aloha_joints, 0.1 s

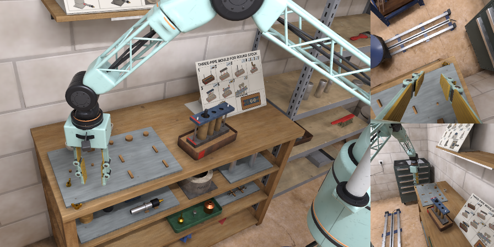R joints -60 59 78 -1 45 -88, 503 795 113, 0 -3 -100, 52 85 -2, 56. Torso joints 235. Camera -273 1015 947, 65 -47 -59, -51 -85 11
[-1.039, 1.024, 1.363, -0.016, 0.780, -1.543, 0.32, 0.235]

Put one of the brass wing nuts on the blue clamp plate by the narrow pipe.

[-1.065, 1.075, 1.275, -0.006, 0.793, -1.588, 0.32, 0.235]
